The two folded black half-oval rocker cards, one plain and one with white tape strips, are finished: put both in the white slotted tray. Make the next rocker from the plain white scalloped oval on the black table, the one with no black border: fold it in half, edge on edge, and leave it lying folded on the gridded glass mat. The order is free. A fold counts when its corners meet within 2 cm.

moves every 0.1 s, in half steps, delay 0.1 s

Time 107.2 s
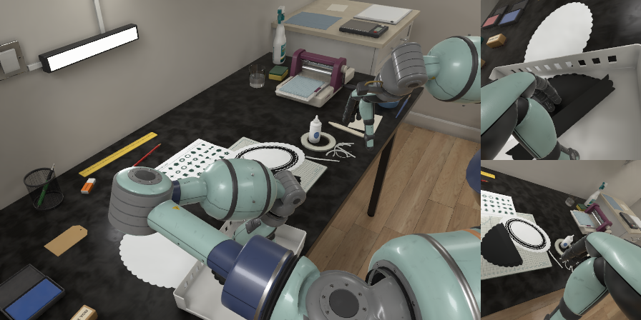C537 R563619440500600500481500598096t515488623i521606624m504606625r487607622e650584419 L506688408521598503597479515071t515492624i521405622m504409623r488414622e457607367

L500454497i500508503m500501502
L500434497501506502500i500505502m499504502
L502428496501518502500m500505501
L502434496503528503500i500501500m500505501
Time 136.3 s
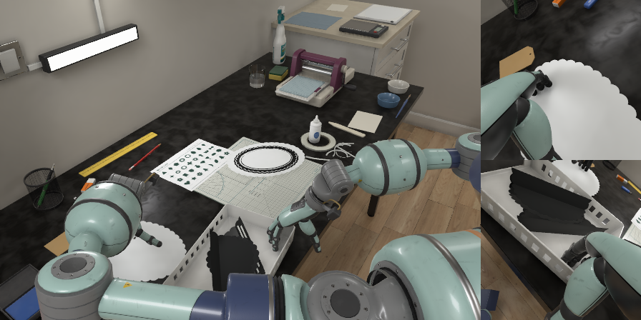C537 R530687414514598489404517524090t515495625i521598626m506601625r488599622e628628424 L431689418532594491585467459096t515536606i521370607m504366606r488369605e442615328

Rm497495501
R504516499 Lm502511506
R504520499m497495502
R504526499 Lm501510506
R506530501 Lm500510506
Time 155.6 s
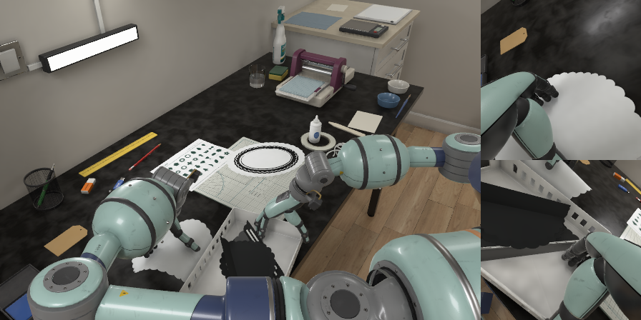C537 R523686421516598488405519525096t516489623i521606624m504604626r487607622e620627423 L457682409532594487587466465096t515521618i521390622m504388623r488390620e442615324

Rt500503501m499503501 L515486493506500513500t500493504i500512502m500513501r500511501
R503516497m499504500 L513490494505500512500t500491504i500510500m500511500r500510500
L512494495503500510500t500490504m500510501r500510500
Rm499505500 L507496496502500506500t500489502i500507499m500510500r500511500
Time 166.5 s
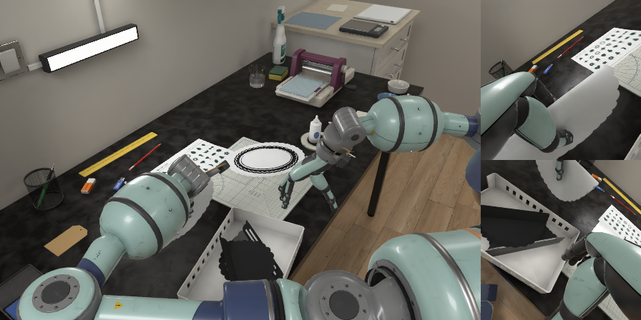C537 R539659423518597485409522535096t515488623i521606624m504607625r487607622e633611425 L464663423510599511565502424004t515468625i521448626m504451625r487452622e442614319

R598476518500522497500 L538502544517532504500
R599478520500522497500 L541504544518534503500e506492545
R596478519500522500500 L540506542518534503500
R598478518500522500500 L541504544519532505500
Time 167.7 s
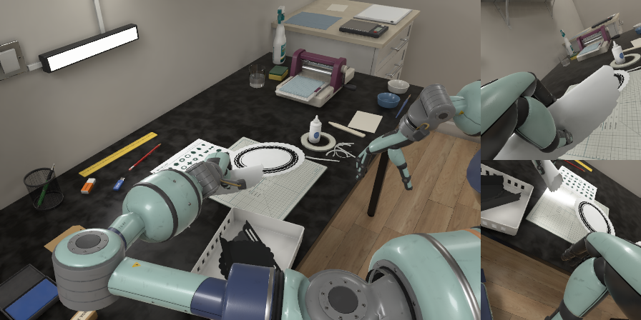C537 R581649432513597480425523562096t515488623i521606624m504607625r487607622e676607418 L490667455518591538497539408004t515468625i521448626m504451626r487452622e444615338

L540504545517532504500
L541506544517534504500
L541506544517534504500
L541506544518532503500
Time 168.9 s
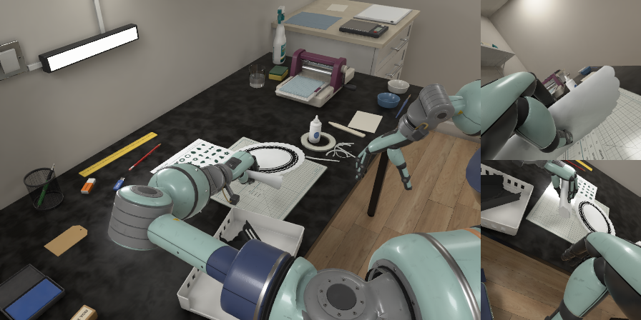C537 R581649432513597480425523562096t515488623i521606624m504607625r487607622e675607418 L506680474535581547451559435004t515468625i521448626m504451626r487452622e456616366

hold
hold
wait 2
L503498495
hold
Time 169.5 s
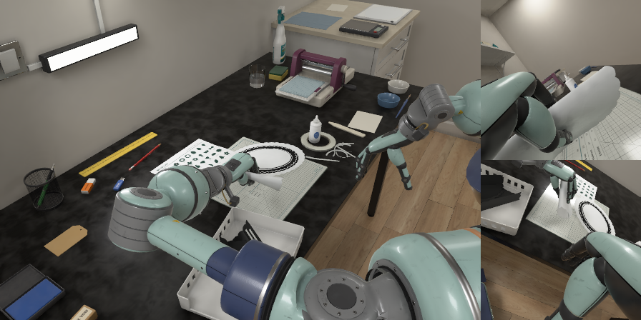C537 R581649432513597480425523562096t515488623i521606624m504607625r487607622e675607418 L506680474535581547452559435003t515467624i521448626m504450626r487452622e456617366

hold
L501500494
L499502493498502501500t500502501i500497501m500495501r500495501
L498506488497502503500t499517502i501478503m499480503r498479504
L496510485495502504500t500532501i500466502m500462502r498457502
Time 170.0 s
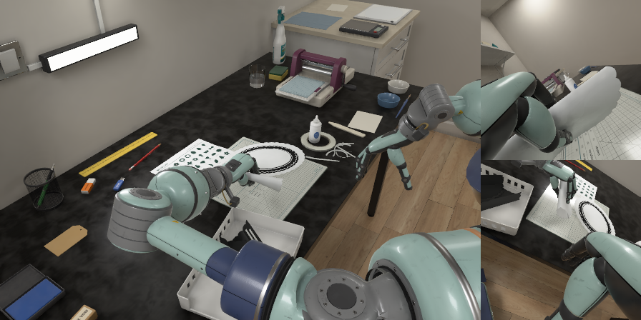C537 R581649432513597480425523562096t515488623i521606624m504607625r487607622e675607418 L506681473535581547451558435005t515468625i521447626m504450626r487452622e456617366

L492516484492502506500t500533499i500465499m500462499r500461499
L493512485486502511500t500527496i499473496m501470496r502473497
L493510485479500515500t500513497i500484496m501476494r503488497
L493504485476500518500t500503499i500493498m500490498r501492498e538446544
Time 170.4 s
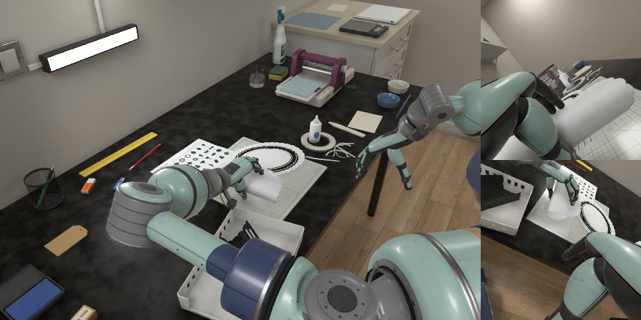C537 R581649432513597480425523562096t515488623i521606624m504607625r487607622e675607418 L504684470532586541447552433079t515502625i521409627m504408626r486409623e456613366

L490504482474502522500m500499500e545442546
L489504483474502522500e548450546
L490500485475500520500m500504501e544462541
L493502485475500520500e536482535
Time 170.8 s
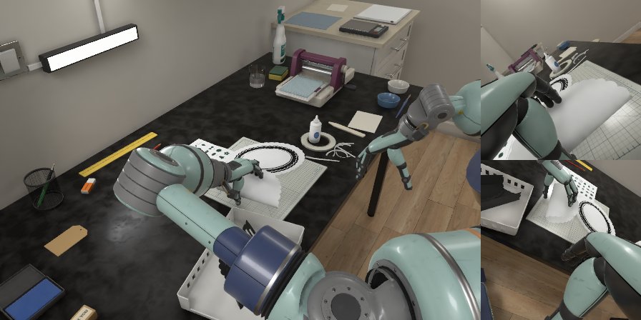C537 R581649432513597480425523562096t515488623i521606624m504607625r487607622e675607418 L502685467519595524441531426090t515506624i521401625m504400625r487401622e462600371

L494500487475500520500e534492535
L494500489474500522500i500501500e536498538
L498496494472500523500e547496547
L502492499472500523500e551500549
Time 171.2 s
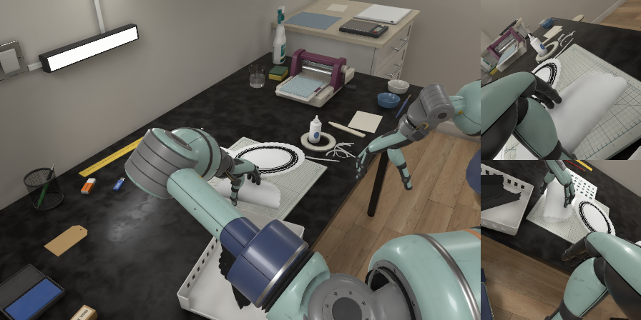C537 R581649432513597480425523562096t515488623i521606624m504607625r487607622e675607418 L499686464505600506437508422089t515505624i521401625m504401625r487401621e467594375

L503490500475500520500e551506549
R500500497 L502492499480500517500i500501501e544514544
L503494497489500509500
hold
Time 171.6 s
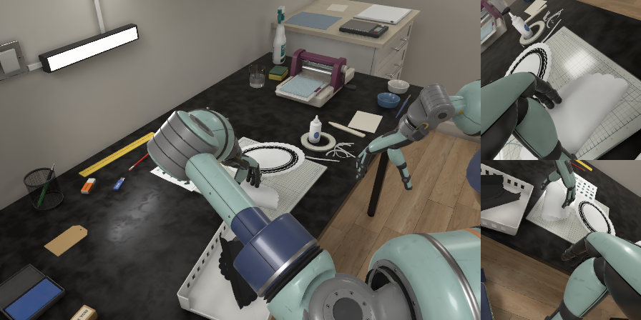C537 R581649432513597480425523562096t515488623i521606624m504607625r487607622e675607418 L499685464490599488438485423089t515505624i521402625m504402625r487401621e475590381

hold
L499498496
L502494499498498501500t500496500m500503500r500503500
L506486501497494505500t500492500i500505499m500507500r500507500e521514522
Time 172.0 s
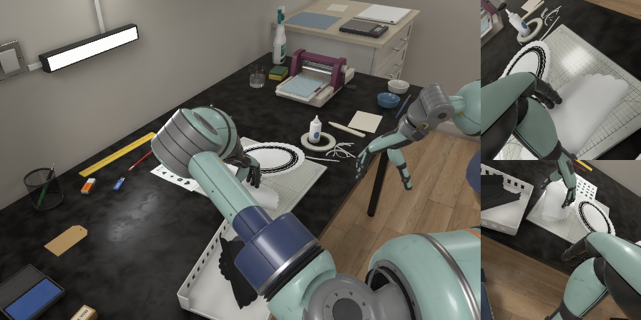C537 R581649432513597480425523562096t515488623i521606624m504607625r487607622e675607418 L499684464489598486438483423089t515505624i521402626m504402625r487401621e476590382

L511482504497492505500t500490500i500508499m500510500r500510500e525512524
L515484506497490503500t500489500i500510499m500511500r500511500e525514524
L515488506498490501500t500489500i500510500m500511500r500511500e521518522
L514494507502490499500t500494500i500510500m500510500r500506500
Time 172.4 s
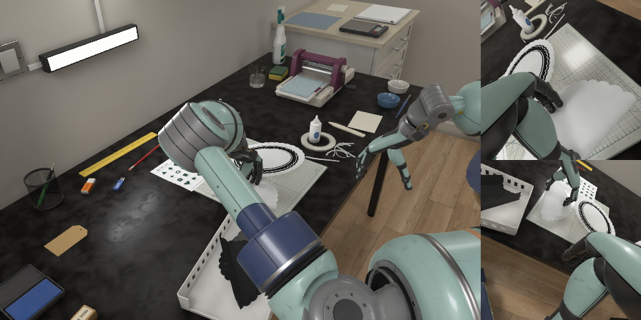C537 R581649432513597480425523562096t515488623i521606624m504607625r487607622e675607418 L501681465488598483444479420066t515494624i521412625m504413625r487412621e479588383

L509498505505490496500t500496500i500506500m500505500r500505500
L504502499509490495500t500496500i500505500m500504500r500504500
L502504493513490494500e484524500
L500510490520494489500t500495500i500504500r500505500
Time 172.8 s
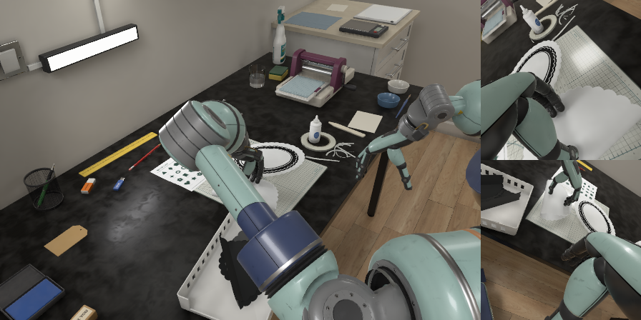C537 R581649433513597480425523562096t515488623i521606624m504607625r487607622e675607418 L503682467492599487449484415052t515487624i521420625m504421625r487419621e479587383

L495516488524498485500t500487498i500508499m500505499r500507500
L494524487524500485500t501480497i500512499m500507499
L495522488523502487500t501485498i500509499r500505500
L497522490523502487500t500494500m500505500r500506500
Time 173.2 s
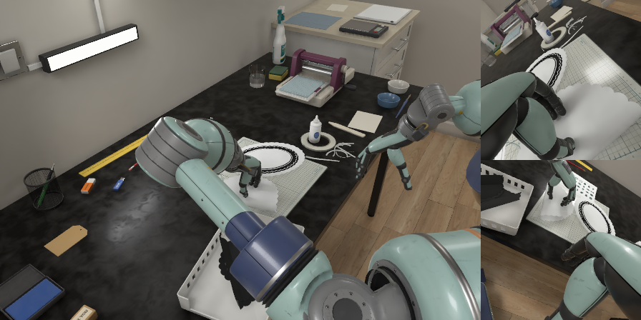C537 R581649432513597480425523562096t515488623i521606624m504607625r487607622e675607418 L502686466502600503450504413031t515474623i521430624m504426624r487426622e470591377

L498520491521500488500t500501501i500502500m500504500r500507500
L498518491516500492500t500504501r500506500
L499510493511500494500t500509502i500496501m500498501r500498500
Lt500514502i500492501m500494501r500491500
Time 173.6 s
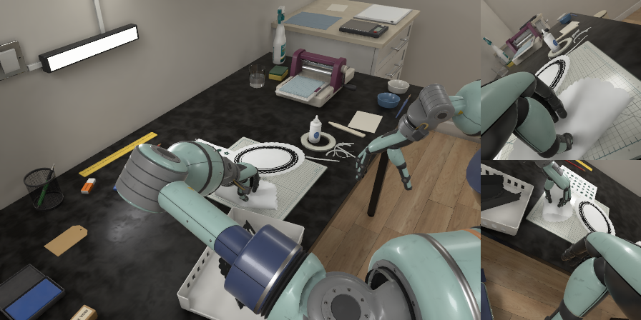C537 R581649432513597480425523562096t515488623i521606624m504607625r487607622e675607418 L502689465509598517451519415024t515471623i521433624m504431624r487433622e462600372

L502502496502500499500t500518502i500489501m500491501r500488500
L503502495t500518501
Lt500516500i500496500
Lt500514500
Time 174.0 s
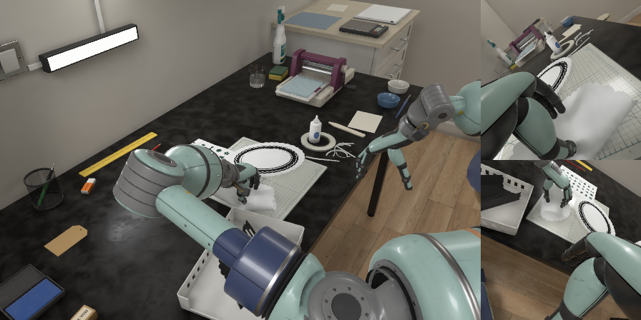C537 R581649432513597480425523562096t515488623i521606624m504607625r487607622e675607418 L502689465510598518451521415046t515483624i521422625m504422625r487422622e461601370

L501506494
L502498496500500500500t500510500
hold
Lt500506500
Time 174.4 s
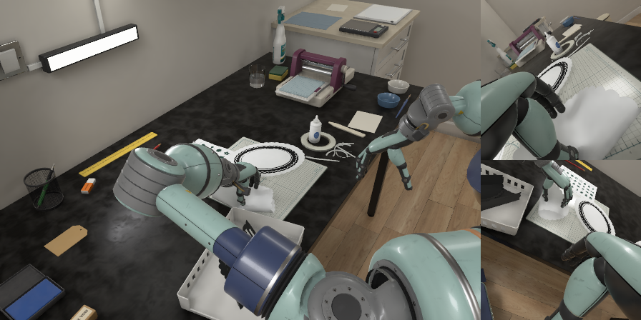C537 R581649432513597480425523562096t515488623i521606624m504607625r487607622e675607418 L502688465510598518451521415054t515490624i521421625m504422625r487421622e461601370

L502502496t501502500
Lt501501500
L502506496t501499501
L502510496t501498501
L502514496t501497501
L502516496t501496500
L502518496t501495500
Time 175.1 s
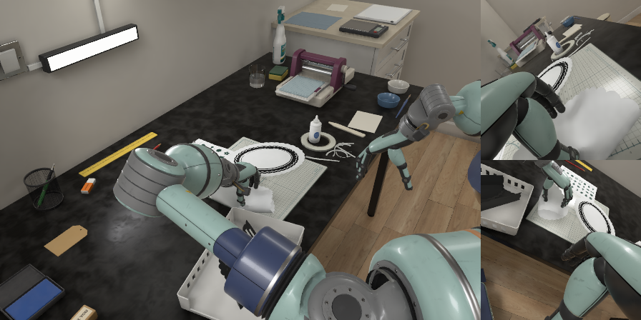C537 R581649432513597480425523562096t515488623i521606624m504607625r487607622e675607418 L502688465510598518452521415054t515491625i521421625m504422625r487421622e461601371

Lt501495500
Lt500494500
Lt500494500
L506516498t500493500
L507514499t500494500
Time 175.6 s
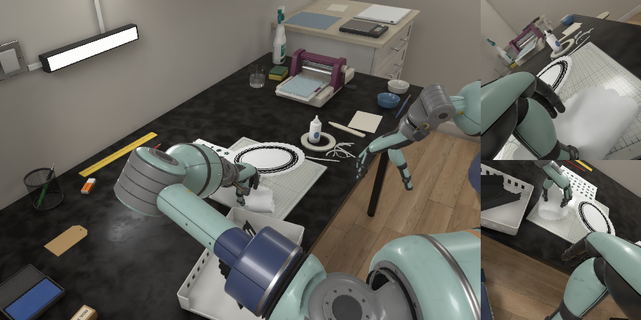C537 R581649432513597480425523562096t515488623i521606624m504607625r487607622e675607418 L502689465509598517452520415051t515488624i521421625m504422625r487421622e461601371

R500500500 L510512500502504499500t500494500
L514512501502508499500
L518510506502512499500t502497501
L521510506502514499500
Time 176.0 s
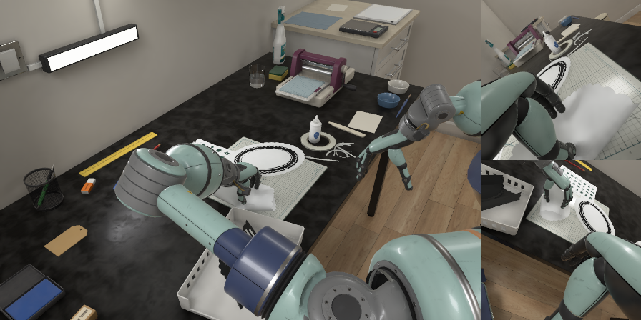C537 R581649432513597480425523562096t515488623i521606624m504607625r487607622e676607418 L503689466510598517450520416046t514483624i521421625m504422625r487421622e461602371

L521510506502514499500
L518512503502512499500t503500501
L517512502502510499500
L513512500t504500500
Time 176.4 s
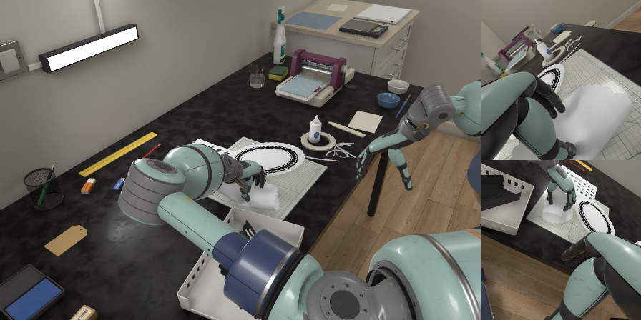C537 R581649432513597480425523562096t515488623i521606624m504607625r487607622e676607418 L506689468511598517442520421047t513483625i521421625m504422625r487421622e461607372

hold
Lt505498500
hold
hold
L506498495487502506500t505501500i500497500m500496500r500496500
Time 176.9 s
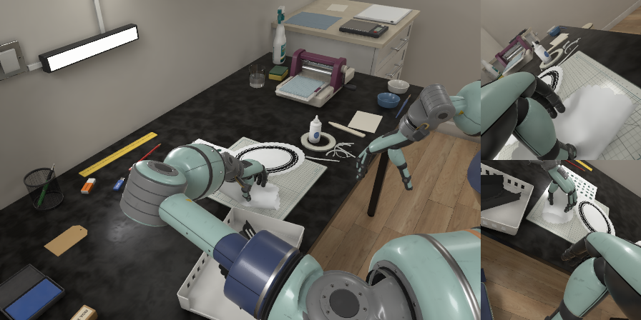C537 R581649432513597480425523562096t515488623i521606624m504607625r487607622e676607418 L507689469511598517440520422049t513485624i521421625m504422625r487421622e461608373

L506486495474502516500t506506500i500493500m500493500r500493500
L506482495476500518500t505512500i500491500m500491500r500491500
L501486489482496512500t502513500
L495494488495494504500t500511499i500495500
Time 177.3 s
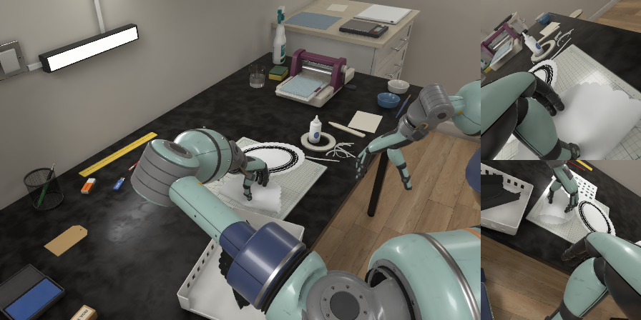C537 R581649433513597480425523562096t515488623i521606624m504607625r487607622e676607418 L507687468503600503439504421058t519489625i521416625m504416625r487415622e467600378

L497502490507496496500t499507499i500498500
L496510493514498491500t498503499
L498512494517498489500t497500500
L498512494515500487500t497498501i500501500r500501500
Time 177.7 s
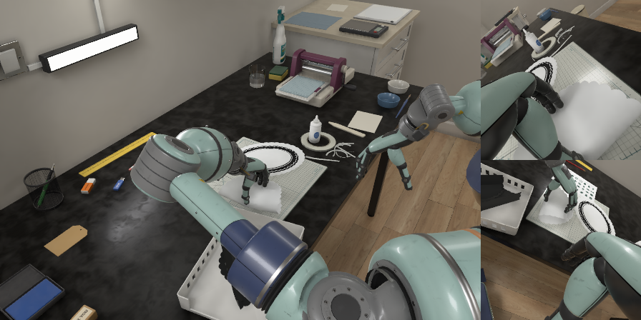C537 R581649432513597480425523562096t515488623i521606624m504607625r487607622e676607418 L506688466504600505441506419072t518499624i521412625m504412625r487412622e466599376

L501510494514500489500t498492501i500503500m500502500r500504500
L499508496511500494500t499487501i500506500m500503500r500506500
Lt499485500i500506500
Lt499498500i500497500m500498500r500496500
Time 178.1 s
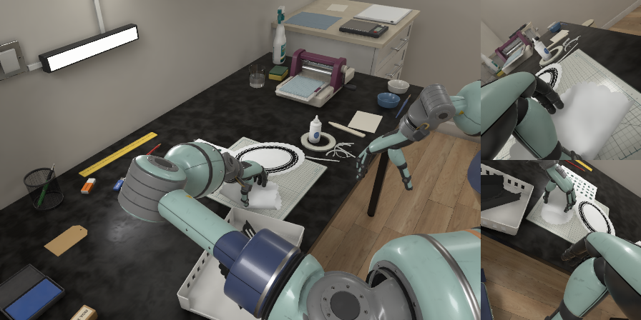C537 R581649432513597480425523562096t515488623i521606624m504607625r487607622e676607418 L506688466511598514443518420067t516496624i521414625m504414625r487415622e461605372

Lt499503500i500495500
Lt499506500
L503510495t499506500
L501516494t499506500
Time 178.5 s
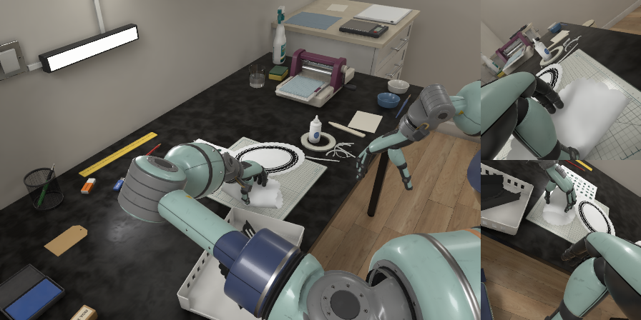C537 R581649432513597480425523562096t515488623i521606624m504607625r487607622e676607418 L506689467511598515443518420064t515491624i521412625m504412625r487412622e461606372

L501518494t500507500
L501522494
Lt500508500
Lt500508500
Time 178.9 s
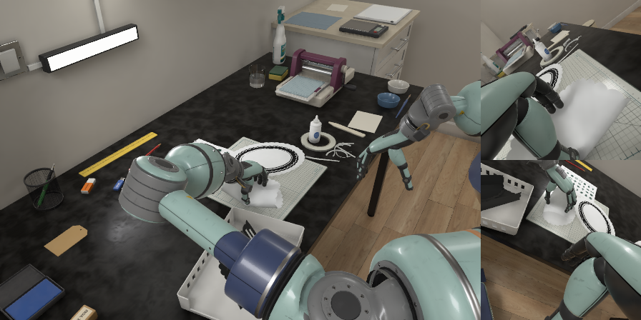C537 R581649432513597480425523562096t515488623i521606624m504607625r487607622e676607418 L506689467511598515443519420065t515492624i521412625m504412625r487411622e461606372

Lt500509500
hold
Lt499506500
L500504490t500498500i500504500m500504500r500504500
